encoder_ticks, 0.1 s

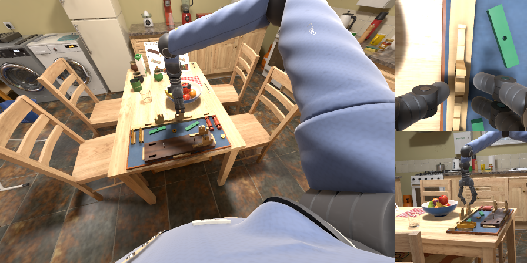R joints 111 21 -119 95 -68 19 -18, 801 -74 129, -3 0 -100, -100 0 3, 26, tips 0 -25 177, 15 24 178, -15 23 178. Torso joints 609. Base. Camera 132 -23 671, 63 -16 -76, -25 -97 0
3306,2290,690,3128,1278,2260,1845,26,0,-25,177,15,24,178,-15,23,178,609,0,0,2048

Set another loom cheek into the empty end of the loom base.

3285,2289,686,3124,1289,2240,1845,26,0,-24,177,15,24,178,-15,24,178,609,0,0,2048
